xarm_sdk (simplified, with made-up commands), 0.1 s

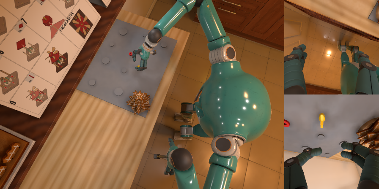R 541 -217 126, 41 30 -86, -47 88 9, 44, tips 0 -31 130, 12 30 130, -12 29 130. L 325 296 229, 1 1 -100, 0 -100 -1, 126, tips 0 75 145, 12 -74 147, -12 -74 147. Base. Camera 468 273 1058, 1 -31 -95, -100 -10 2
right.set_servo_cartesian([541.2, -216.5, 126.3, 174.1, 29.9, -155.1])
right.set_gripper_position(293)
right.move_thumb(0.0, -31.2, 129.5)
right.move_index(11.5, 29.7, 130.4)
right.move_middle(-11.5, 29.0, 130.2)
left.set_servo_cartesian([325.2, 296.0, 228.7, -179.7, -0.3, 0.0])
left.set_gripper_position(850)
left.move_thumb(0.0, 75.1, 145.4)
left.move_index(11.5, -74.0, 146.6)
left.move_middle(-11.5, -74.0, 146.6)
base.move(0.0, 0.0, 0.0)

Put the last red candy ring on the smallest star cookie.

right.set_servo_cartesian([564.9, -260.8, 104.3, 173.1, 31.0, -158.6])
right.set_gripper_position(295)
right.move_thumb(0.0, -31.9, 129.6)
right.move_index(11.5, 30.3, 130.4)
right.move_middle(-11.5, 29.1, 130.1)
left.set_servo_cartesian([324.9, 296.2, 228.9, -179.6, -0.3, 0.0])
base.move(-0.1, 0.0, 0.0)
